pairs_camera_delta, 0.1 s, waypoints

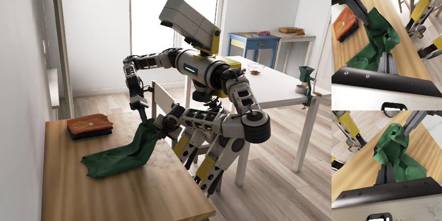R -97 55 1328, 30 93 -22, -29 -13 -95, 4. L -27 109 1211, -34 44 83, 83 55 5, 4. Base. Camera 710, 3 -91 -41

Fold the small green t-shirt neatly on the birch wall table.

R: position x=-5 y=-4 z=-5 rotation rx=-0.1 ry=+4.1 rz=-1.5 grip=-3 | L: position x=-6 y=-5 z=-4 rotation rx=+2.6 ry=-2.1 rz=-2.7 grip=-2 | base forward=+0 left=+0 turn_left=+0.0
